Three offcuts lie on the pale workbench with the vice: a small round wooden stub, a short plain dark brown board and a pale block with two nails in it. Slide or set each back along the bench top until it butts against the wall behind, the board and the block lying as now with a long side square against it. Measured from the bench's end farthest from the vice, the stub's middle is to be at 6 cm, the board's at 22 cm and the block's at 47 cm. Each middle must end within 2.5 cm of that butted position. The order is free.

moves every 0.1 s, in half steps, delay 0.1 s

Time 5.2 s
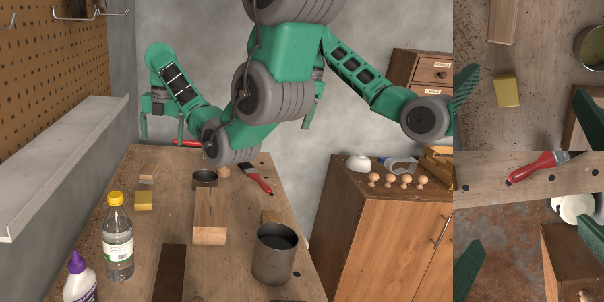C525 R564584500491600503480495598104e619548422 L456604484500600505599501488104e507565404

hold
R500500494 L504490493502500501500
R500498484499502502500 L509474482503498503500
R503498468498504506500 L517452463505496505500
R503496453496504507500 L525434449509496507500
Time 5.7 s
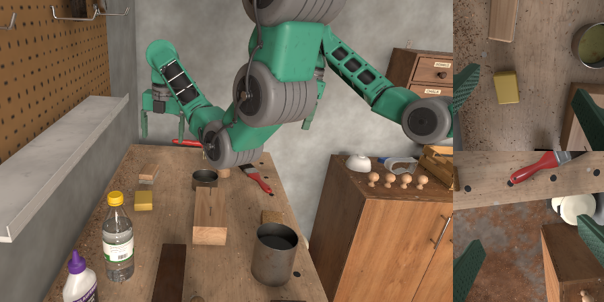C525 R564583497489599503481495598104e620550419 L458599480497600508599503489104e509566401

R504494441495504509500 L531420440510496507500
R502494432497506512500 L532414436510496509500
R504494426496508513500 L533412434510496509500
R503494422494508513500 L533412432510494509500
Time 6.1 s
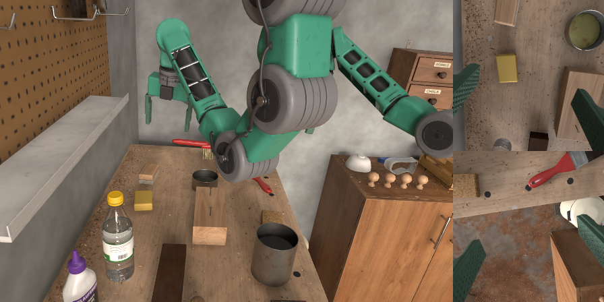C525 R565582485483599501485496599104e624553412 L463584469492599515599510492104e515566392

R503492424495508511500 L533412434510494507500
R502494426495506511500 L532412436510496507500
R503494430495506511500 L533412434510496509500
R503494437495506511500 L533414434510494509500
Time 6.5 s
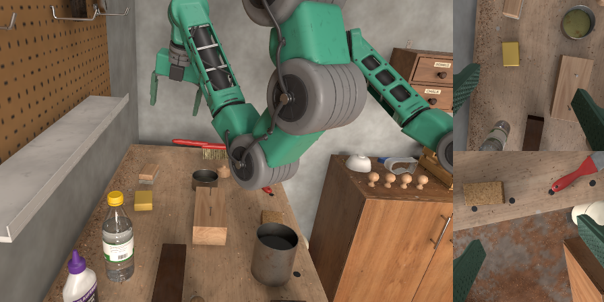C525 R566580468474596499491498600104e633559398 L471563454484596523598517497104e524562379

R503496451496504507500 L527428447509496507500
R503498468496502505500 L519448462505498504500
R500498484497502503500 L510470478503498503500
L505488491
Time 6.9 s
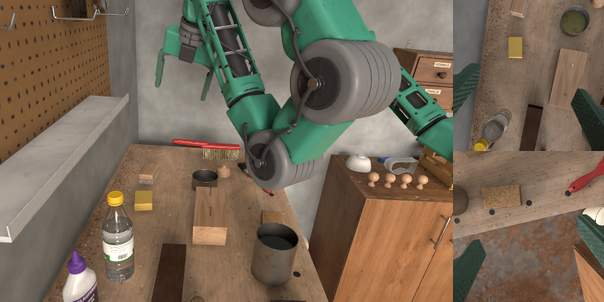C525 R566580460469595498494500600104e637560393 L475552445480594528598521500104e529556372

Le516468481
Le513468483
R500500500
L500500500
B501499504
B503497510
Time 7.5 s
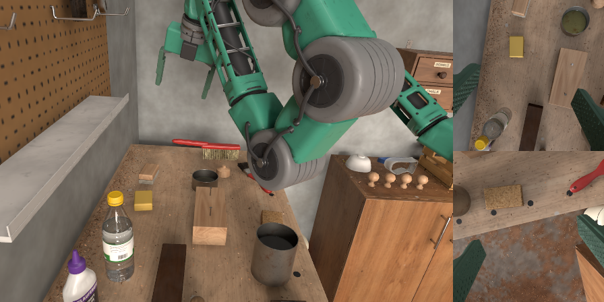C525 R566580460469595498494500600104e637560393 L475551445479594528598521501104e530556371

B505495517
B507493524
B510492531
B512490537
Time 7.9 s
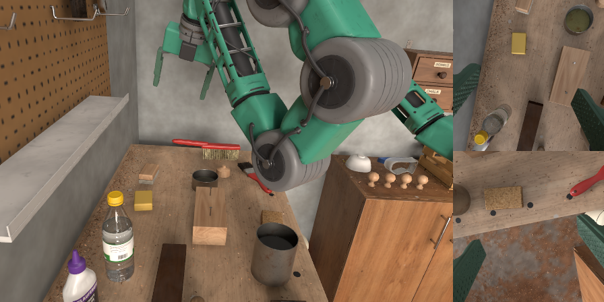C525 R564580461469595496489500599104e638560398 L474551442478594527598521505104e532556371

B513488543
B515487548
B517486554
B518485559
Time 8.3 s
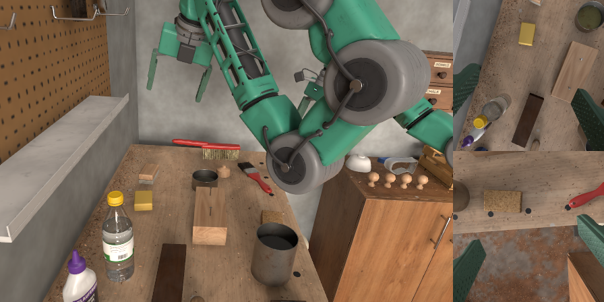C525 R558580465470595492474500597104e640560416 L472551432475594523596521520104e541556371

B519483563
B521482567
B523481571
B524481575
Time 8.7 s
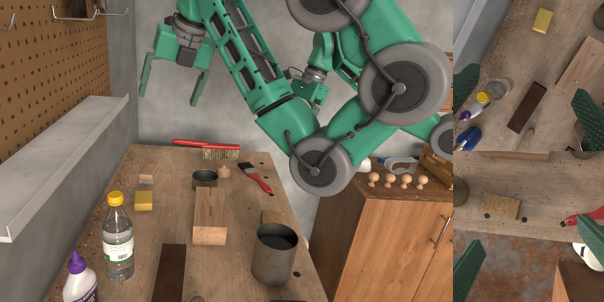C525 R549580468473595486456500590104e639560437 L471551419470594518590521539104e551556373

B524480578
B525479581
B526479582
B526479582
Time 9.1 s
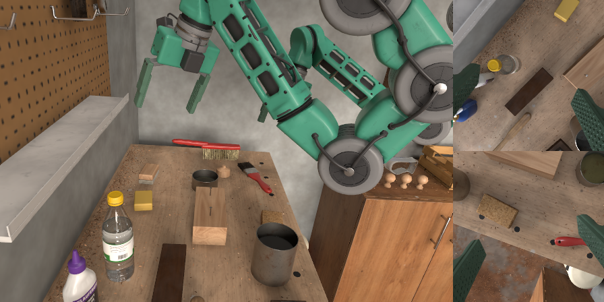C525 R537580469477595480435500576104e632560461 L474551403467594510578521559104e562556377

B527479584
B526479583
B526479581
B525479580
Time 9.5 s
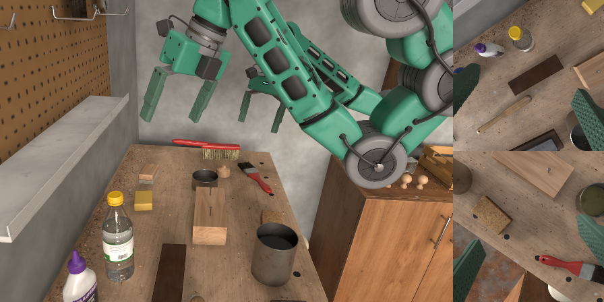C525 R524580468483595475418500557104e619560484 L480551387465594502560521577104e572556385

B525479580
B525480578
B524481575
B522481572
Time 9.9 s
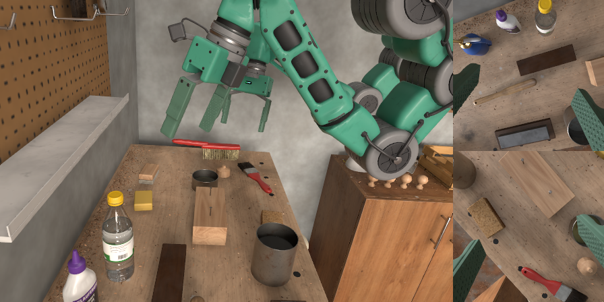C525 R514580463489595471407500536104e602560501 L490551374466594493540521589104e580556394

B521482568
B520483564
B519485559
B517486553
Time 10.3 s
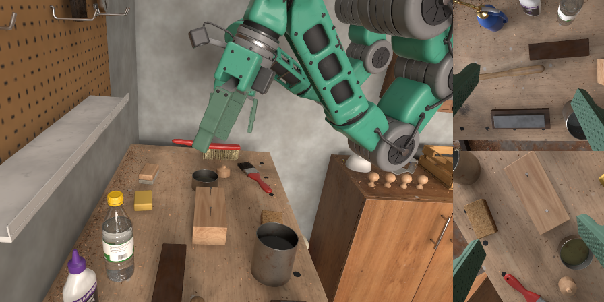C525 R505580457495595470401500516104e584560512 L500551365468594486521521596104e584556403

B515487549
B512489543
B511490536
B509492529
